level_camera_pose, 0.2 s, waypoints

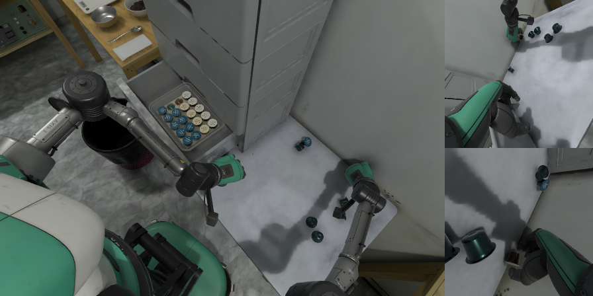R 467 824 265, 72 69 8, -32 24 92, 26, tips 15 18 125, 15 75 125, 6 43 74, -10 40 66, -21 39 59. L -2 721 247, -12 95 27, -95 -3 -31, 32, tips 15 -14 125, 15 -80 126, 6 -44 74, -10 -40 66, -21 -39 60. Base. Camera 850, -2 90 43, 100 3 0
R617706316572569508468524592026t500500500i500500500m500500500r500500500l500500500 L499680312488595527405497469032t500500500i500500500m500500500r500500500l500500500 B500500500

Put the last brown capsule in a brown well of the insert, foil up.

R618707316572569508468524592019t500507500i500495500m500500499l501500500 L500672313484594530405494469033
